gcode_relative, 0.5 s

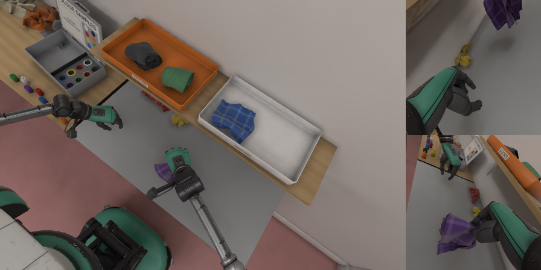R 486 -33 204, 9 9 -99, 56 82 13, 0, tips 10 42 124, 16 56 126, 7 45 63, -10 43 56, -22 42 51. L 480 279 106, 7 -7 -99, -74 67 -10, 17, tips 15 -24 125, 15 -69 126, 6 -44 74, -10 -40 67, -21 -39 60. Base. Camera 322 -179 978, 38 15 -91, 58 -81 11

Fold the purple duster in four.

T1 G91 G1 X-0.5 Y-6.0 Z5.1 A0.8 B0.0 C-2.6 S0.0
T2 G91 G1 X0.0 Y0.0 Z0.0 A0.0 B0.0 C0.0 S16.7
